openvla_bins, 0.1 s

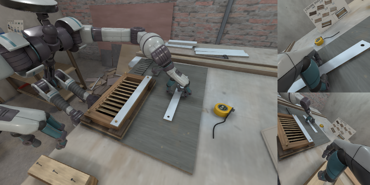R -275 147 386, 8 76 65, 99 -11 1, 53, tips 21 21 153, 30 94 155, 6 95 155. L 226 16 745, 8 76 65, -89 -24 38, 20, tips 24 -30 134, 25 -86 135, 8 -54 93. Base. Camera 525, -8 -76 -65

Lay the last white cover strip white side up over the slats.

128 128 128 128 128 128 113 128 128 128 128 128 128 128 128 128 128 128 128 128 128 128 9 128 122 126 129 134 125 128 128 127 128 128 128
